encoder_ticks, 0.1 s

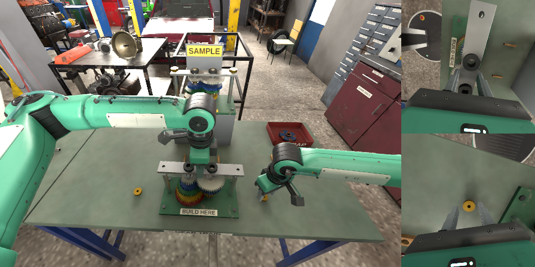R joints 76 61 -96 131 -108 81 -129, 411 -252 35, 1 0 -100, -35 94 -1, 46. L joints 91 18 -87 116 92 -93 3, 433 -13 181, 0 0 -100, 100 -8 0, 39. Torso joints 655. Base. Camera 138 -5 602, 73 -2 -68, -3 -100 0
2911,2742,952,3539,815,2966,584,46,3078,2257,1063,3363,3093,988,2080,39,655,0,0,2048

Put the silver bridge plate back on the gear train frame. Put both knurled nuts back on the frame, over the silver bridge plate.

2911,2737,952,3537,815,2967,587,46,3078,2260,1063,3365,3094,988,2078,30,655,0,0,2048
